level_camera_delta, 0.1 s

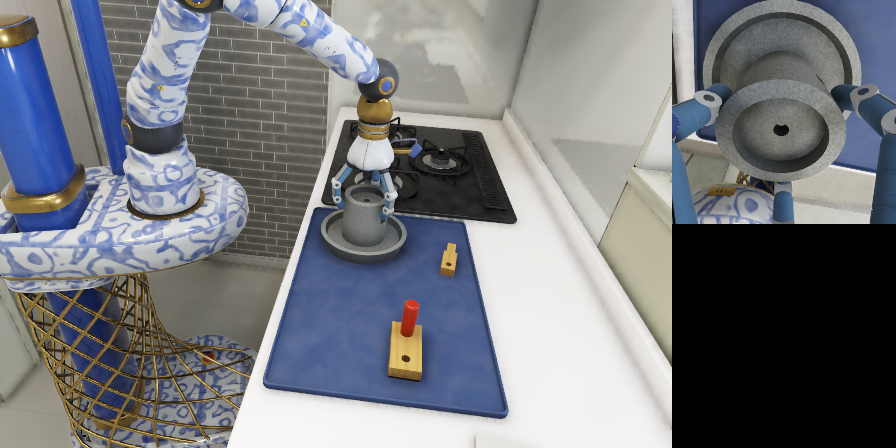R 86 472 810, 0 100 0, -36 1 -93, 88, tips 0 -55 147, 45 24 146, -45 25 146. Base. Camera 1429, 3 55 84, 100 -5 0

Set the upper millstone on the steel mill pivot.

R500500500499500501503t500498500i502501500m498501500 B500500500
